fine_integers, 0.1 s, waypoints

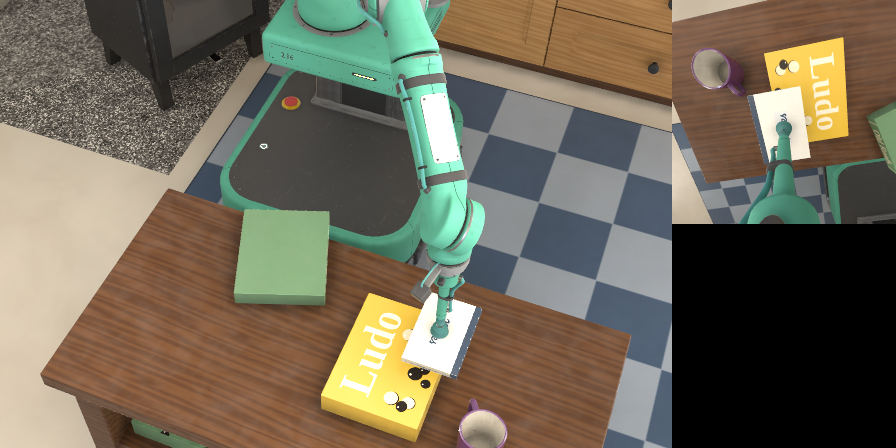R 610 424 114, 0 1 -100, -1 -100 -1, 0. Camera 1569 622 1582, -59 -24 -77, -38 93 0
61024,42365,11363,-31292,214,73,0

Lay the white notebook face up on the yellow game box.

64608,36224,9363,-31439,382,28,0
